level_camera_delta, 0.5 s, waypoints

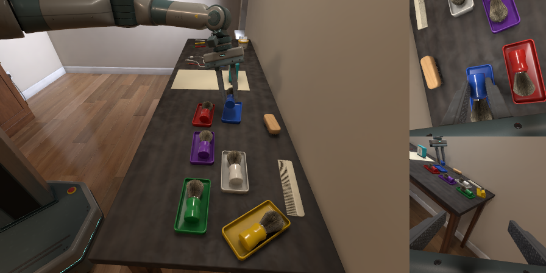R -455 245 -4, 88 31 36, 44 -23 -87, 128. L 90 365 636, 19 93 -32, -95 25 18, 32. Camera 439, 0 65 76, 100 1 0

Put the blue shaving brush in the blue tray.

R500500500500500500500 L510541498500500500490
